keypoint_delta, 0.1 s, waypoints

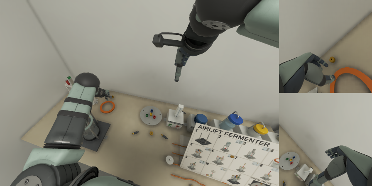R 134 205 300, 0 100 0, 27 0 96, 81, tips 13 -10 103, 18 89 104, 3 90 105, -11 90 102. L -270 661 556, 0 100 0, -3 0 -100, 17, tips 13 -18 105, 13 -60 105, 5 -36 62, -8 -34 56. Base. Camera 717, 0 73 68, 100 0 0

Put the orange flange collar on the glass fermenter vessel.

R501500500499501501499500501 L500503499499500496500500505t500501499i500501499m500500500r500500500 B500499500
